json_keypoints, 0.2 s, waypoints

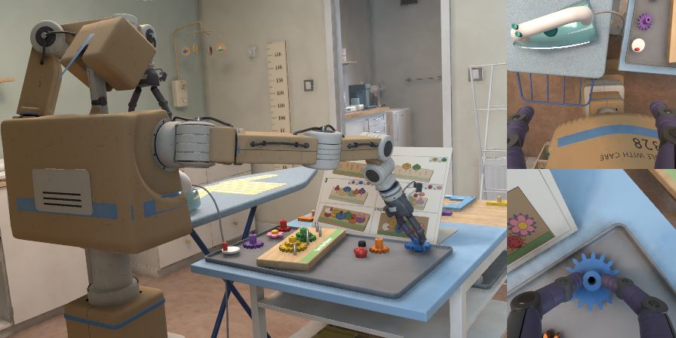R 540 -620 41, 34 -32 -88, -69 -72 -1, 16, tips 0 -16 145, 0 16 146. L 276 69 413, 0 0 -100, 0 -100 0, 126, tips 0 75 146, 0 -74 147. Base. Camera -915 -992 489, 85 51 -15, 51 -86 -7
{"right": {"points": [498.7, -582.1, 147.4, 552.1, -607.3, 41.4, 527.3, -633.2, 41.1], "thumb": [0.0, -16.2, 145.3], "index": [0.0, 16.2, 145.5]}, "left": {"points": [275.2, 69.2, 532.8, 275.5, -3.6, 412.6, 275.5, 142.5, 413.0], "thumb": [0.0, 74.6, 146.0], "index": [0.0, -74.0, 146.6]}, "base": [0.0, 0.0, 0.000]}

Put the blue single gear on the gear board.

{"right": {"points": [498.2, -579.8, 170.6, 545.7, -610.4, 64.2, 531.2, -625.6, 64.2], "thumb": [0.0, -8.2, 142.7], "index": [0.0, 3.5, 141.3]}, "left": {"points": [276.2, 67.9, 532.8, 276.7, -4.7, 412.5, 276.6, 141.4, 413.0]}, "base": [0.2, 0.1, 0.000]}
